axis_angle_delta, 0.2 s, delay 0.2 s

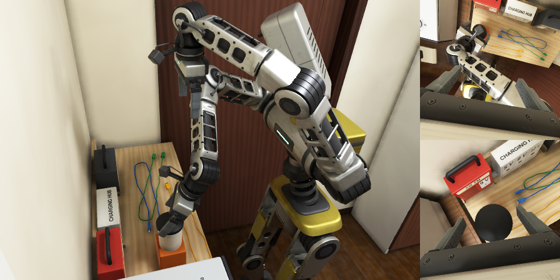R 483 62 1046, 46 -18 -87, -36 -93 0, 102. L 403 -13 1369, 0 0 -100, 0 -100 0, 110. Base. Camera 598 716 1777, -27 -77 -57, -95 30 5

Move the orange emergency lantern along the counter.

right position: -0.1 -0.1 -3.4; rotation: 0.11 0.97 -0.22 0.1
left position: 0.0 0.0 0.0; rotation: 0.65 0.63 -0.42 0.1
base: 0.0 0.0 0.0
